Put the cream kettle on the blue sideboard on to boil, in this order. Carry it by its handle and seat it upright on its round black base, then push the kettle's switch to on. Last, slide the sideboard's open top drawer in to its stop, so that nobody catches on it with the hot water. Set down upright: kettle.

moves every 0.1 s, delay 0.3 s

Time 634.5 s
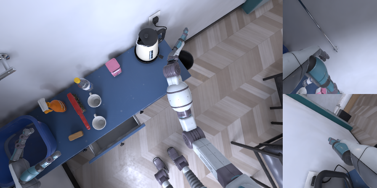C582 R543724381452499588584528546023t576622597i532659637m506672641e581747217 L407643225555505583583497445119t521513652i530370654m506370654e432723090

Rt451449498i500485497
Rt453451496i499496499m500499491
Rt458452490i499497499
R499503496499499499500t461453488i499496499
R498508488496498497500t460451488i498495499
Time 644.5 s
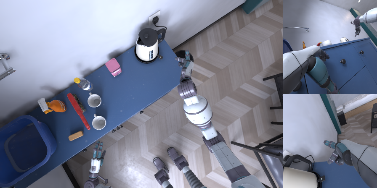C582 R554732339447556564584522550000t581607604i524571656m508555593e617755209 L426797187518558580504581441119t521514652i530370654m505369655e504758069

Rt454445493 L509499488
Rt453444492i500501499
Rt452443492 L501500499
Rt452443491
Rt453445493
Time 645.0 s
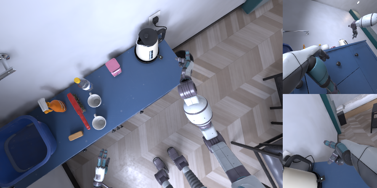C582 R554732338447556564584522550000t581607604i524571656m508555593e617755209 L434796177518557580504581441119t521514652i530370654m506370654e511757061

Rt451443491
Rt453445493
Rt452443492
Rt451443491
Rt451443492
Rt453445493
Rt455446491
Rt460448487
Rt461449486i499500499
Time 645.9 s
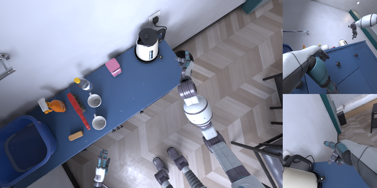C582 R554732338447556564584522550000t576605610i524571657m508555593e617755209 L434796177519557580504581441119t521514652i530370654m506370654e511757062

Rt459446486i499500499
Rt455444490i498500499
Rt455445493
Rt455445493i499501499
Rt455445493i499501499
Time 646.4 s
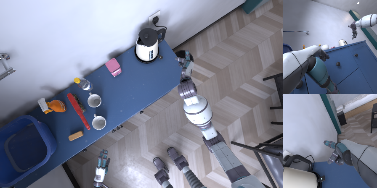C582 R554732338447556564584522550000t581607604i524571657m508555593e617755209 L434796177519557580504581441119t521514652i530370654m506370654e511757062

Rt454445493
Rt453443492
Rt454445493
Rt454445493
Rt454445492
Rt454445493i500501499
Rt452443492
Rt452443492
Rt453445493
Rt453445492
Rt453445493
Rt451443491
Rt453445493
Rt453445492
Rt453445493
Rt451443492
Rt451443491
Rt455446491
Rt459447486
Rt460448487i499500499
Rt457446491i499500499
Rt456446493
Rt455445493
Rt453443492
Rt455445493
Rt454445493
Rt454445492
Rt454445493
Rt452443492
Rt452443492
Rt454445493i500501500
Rt454445492
Rt454445493
Rt452443491
Rt452443492
Rt453445493
Rt453445493
Rt453445493
Rt451443492
Rt453445493
Rt455446491
Rt459447486i499500499
Rt461449486
Rt462449486i499499499
Rt462449486
Rt459447486i498499499
Rt456445490
Rt457446493
Rt455444492i498500499
Rt454444492
Rt454444492
Rt455445493i498501499
Rt454444492
Rt453444492i499501499
Rt453444492
Rt455445493
Rt454445493
Rt452443492
Rt452443492
Rt454445493
Rt454445492
Rt454445493i500501500
Rt452443491
Rt452443492
Rt453445493
Rt453445493
Rt453445493
Rt451443492
Rt453445493
Rt455446491
Rt459447486i499500499
Rt461449486
Rt462449486
Rt462449486i498499499
Rt459447486i498499499
Rt456445490
Rt457446493
Rt455444492
Rt454444492
Rt454444492
Rt456445493i498501499
Rt454444492
Rt453444492i499501499
Rt453444492
Rt455445493
Rt455445493
Rt453443492
Rt452443492
Rt454445493
Rt454445492
Rt454445493i500501500
Rt452443491
Rt452443492
Rt453445493
Rt453445493
Rt453445493
Rt451443492
Rt453445493
Rt455446491
Rt459447486i499500499
Rt461449486
Rt462449486i499499499
Rt462449486
Rt459447486i498499499
Rt456445490
Rt457446493
Rt455444492
Rt454444492
Rt454444492
Rt456445493
Rt454444492i498501499
Rt453444492i499501499
Rt453444492
Rt455445493
Rt455445493
Rt453443492
Rt452443492
Rt454445493
Rt454445492i500501499
Rt454445493
Rt452443491
Rt452443492
Rt453445493
Rt453445493
Rt453445493
Rt451443492
Rt453445493
Rt455446491
Rt459447486
Rt461449486i499500499
Rt462449486i499500499
Rt462449486
Rt459447486i498499499
Rt456445490
Rt457446493
Rt455444492
done
